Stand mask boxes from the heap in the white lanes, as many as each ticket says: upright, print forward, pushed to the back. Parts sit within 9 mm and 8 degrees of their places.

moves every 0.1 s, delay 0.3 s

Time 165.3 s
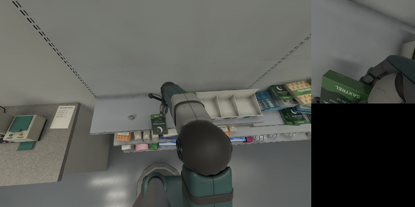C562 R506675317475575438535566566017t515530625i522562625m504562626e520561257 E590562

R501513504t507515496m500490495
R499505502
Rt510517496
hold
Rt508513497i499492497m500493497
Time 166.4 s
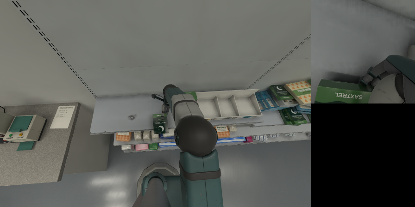C562 R510687325473575439537566565026t510525624i522565626m503568627e522575265 E590562

R503492507t504498500i499505499m501501498
R502484503t502501500i499500500
R500476498500499500500
R499471491501496500500i500498500m500499500
R498476472502485501500
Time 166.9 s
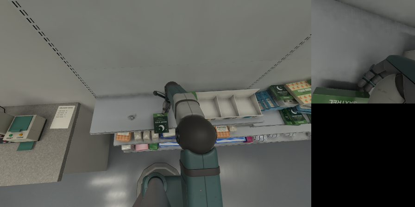C562 R512684329472575440538566565039t515520624i521574625m504573625e523576266 E590562

R497485456503474502500
R496492455504467502500
R497497465505465501500
R497501477504463501500
R496502486504463500500
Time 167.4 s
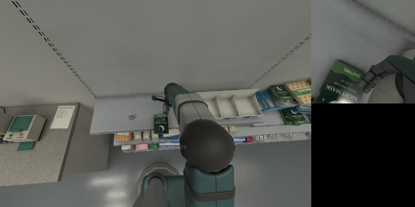C562 R511675316487577438517563575037t515521624i521572625m504573625e522562258 E590562

R496502490505463500500
R497501491505463499500
R497502490505463498500
R498502491505464498500
R498502490506463497500
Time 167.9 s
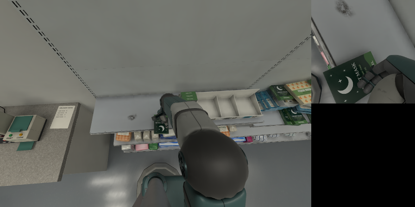C562 R511675305531583454458556571037t515521624i521572625m504573625e519553249 E590562

R498502490506463497500
R498502489506464496500
R499502489506464495500
R502503489506464495500
R504503489507464494500
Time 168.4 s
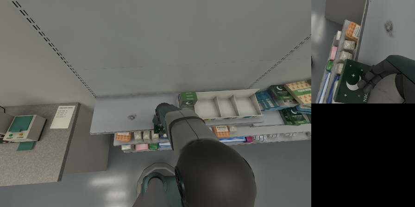C562 R511676302553584489425553539037t515521624i521572625m504573625e517549245 E590562

R506503489507464493500
R507503490507464492500
R506504490507464491500
R504504490507465491500
R503504490508465490500
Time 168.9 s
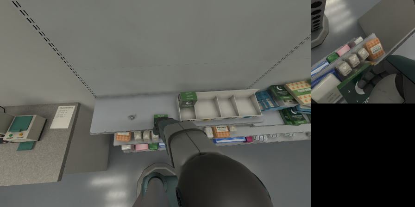C562 R512678298553576538421560491037t515521624i521572625m504573625e516545240 E590562

R503504489508465489500
R502506489508466489500
R500510489508466488500
R499517488508467488500
R498522489508470488500
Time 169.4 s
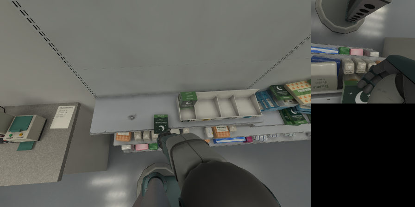C562 R513679294527560576452576457037t515521624i521572625m504573625e516543237 E590562

R497525494506477491500
R496524500504484493500
R497515502
R498505500500498499500
hold
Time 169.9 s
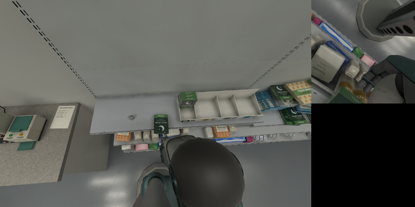C562 R510691290492546589495589454037t515521624i521572625m504573625e514553249 E590562

R500500499500500500500
hold
R500500502
R499499512
R499498521
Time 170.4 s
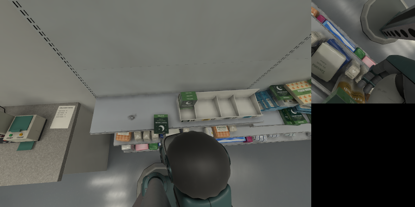C562 R510692290490546588497589454037t515521624i521572625m504573625e513554250 E590562

R499499525500501500500
R500499523
R500499514
hold
hold
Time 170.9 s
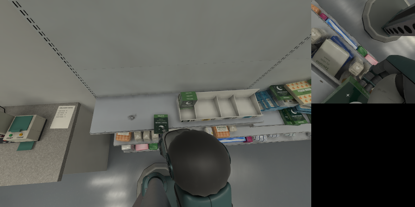C562 R509692300491546589497589454037t515521624i521572625m504573625e514555251 E590562

hold
hold
hold
R500501500
hold
hold
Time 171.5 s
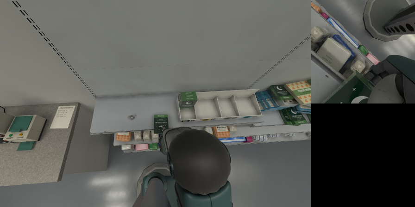C562 R509692301492546589497589454037t515521624i521572625m504573625e514555251 E590562

hold
R500500499t500504500i500496500m500495500
hold
Rt500504500i500496500m500495500
Rt500504500i500496500m500495500
Rt500504500m499500500
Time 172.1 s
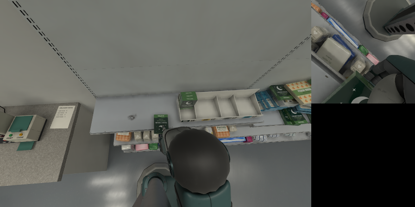C562 R509692301492546589497589454031t515524624i521569625m504569625e514556251 E590562

Rt500504500i500496500m500501500
Rt500499500i500496500
Rt501508498i500495499m500496499
Rt502518495i500490497m500492498
Rt503526491i499486495m500490497
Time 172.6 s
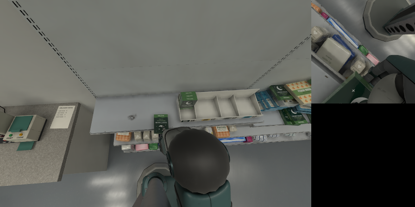C562 R509692301492546589497589454025t515527624i521565625m504568625e514556251 E590562

R500491499496501500500
R500475497489504500500t502524492i499485495m501491497
R500466497485512502500
R501469499485524505500
R502476503487533507500
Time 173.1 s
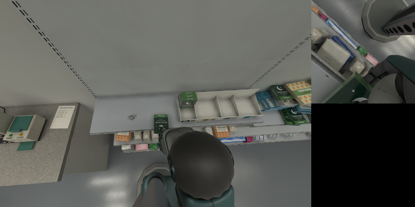C562 R509687300494552585496585448018t515531624i521563625m504565625e515551246 E590562

R502480506488537507500
R501482506489537506500
R500482506491537505500
R499483505494538504500
R498483506496539504500
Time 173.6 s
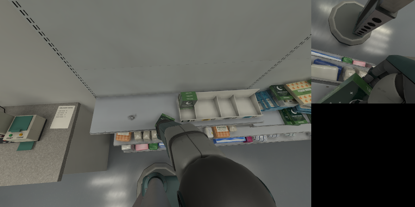C562 R511676301527570566458570442017t515531624i521562625m505564625e516544239 E590562

R497483506497539504500
R495483505498539504500
R494483505499538504500
R493483505500538504500
R494484505501539504500
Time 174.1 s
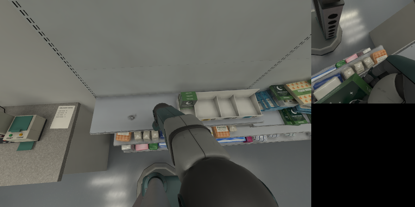C562 R511666303557579523421560486017t515531624i521562625m505564625e516543238 E590562

R496484505502539505500
R499484504505537506500
R502484503510536508500
R503485501514534510500
R503485500517533512500
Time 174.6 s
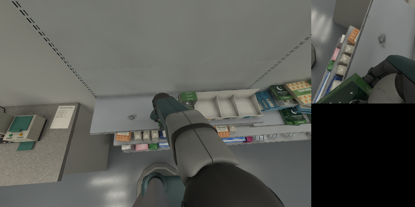C562 R508657304551585485427552545017t515531624i521562625m505564625e518541235 E590562

R503485500518532514500
R503486500518530516500
R503487500518528517500
R504487499517526518500
R503490499512519514500
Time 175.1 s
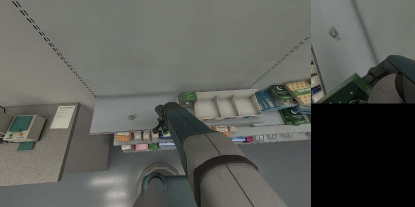C562 R508650305520598490462517591017t515531624i521562625m505564625e522533221 E590562

R502496500506508507500
Rt503523492
hold
R500500499499500500500
hold
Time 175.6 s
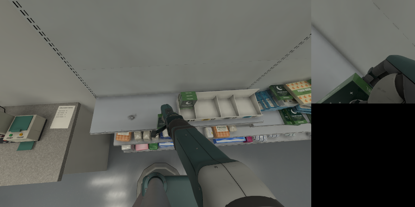C562 R509646306499600506488494599017t515531624i521562625m505564625e524531215 E590562

hold
B500500495
B500500483
B500500465
R502499500 B500500449
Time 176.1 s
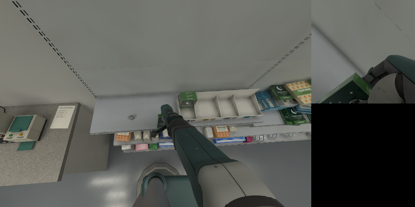C562 R509646305499600505488495599017t515531624i521562625m505564625e524531215 E590562

B500500439
B500500436
B500500438
B500500445
B500500458
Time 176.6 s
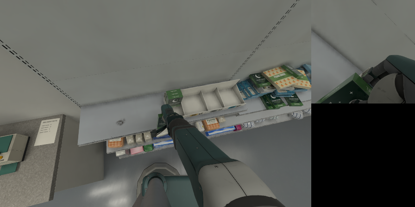C562 R509646305499600505488495599017t515531624i521562625m505564625e524531215 E590562

B500500475
B503500492
R499500499 B514500500
B529500501
B541500500
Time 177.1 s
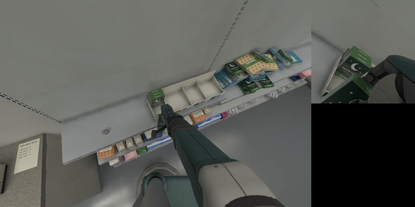C562 R509646305499600505488495599017t515531624i521562625m505564625e524531215 E590562

R506499500 B544500500
B537500500
B520500500
B505500505
B499500517
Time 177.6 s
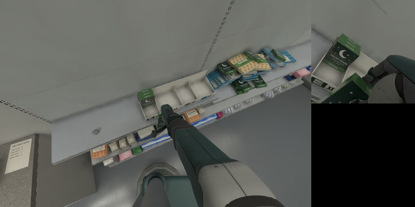C562 R508646305499600505488495599017t515531624i521562625m505564625e520531215 E590562

B499500534
R502500500 B500500550
B500500561
R498499500 B500500567
B500500568
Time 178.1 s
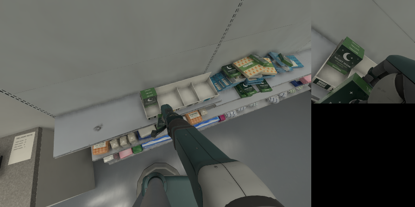C562 R508646305499600505488495599017t515531624i521562625m505564625e523531215 E590562

B500500564
B500500555
R501500499 B500500543
B500500527
R501500500
